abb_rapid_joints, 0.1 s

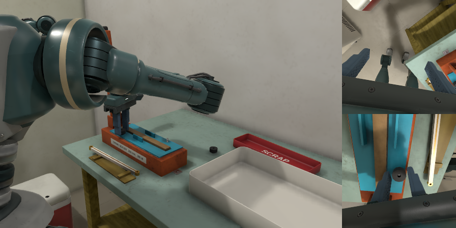R joints 57 52 -65 126 -107 100 -1, 353 -192 80, 0 0 -100, -93 35 0, 32. L joints 87 26 -77 93 88 -102 66, 473 87 192, 0 0 -100, 0 -100 0, 110. Torso joints 393. Base. Camera -517 -463 462, 93 11 -34, 12 -99 0
T_ROB_R: MoveAbsJ [56.8,51.9,-64.9,126.2,-107.1,99.6,-0.8], vmax, fine, tool0;
T_ROB_R: g_MoveTo 32.3;
T_ROB_L: MoveAbsJ [86.9,26.0,-76.6,93.0,87.8,-102.2,66.4], vmax, fine, tool0;
T_ROB_L: g_MoveTo 110.0;
Set_torso [393.2];
Set_base [0.0,0.0,0.0];

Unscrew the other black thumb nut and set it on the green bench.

T_ROB_R: g_MoveTo 11.3;
Set_base [0.1,0.0,0.0];
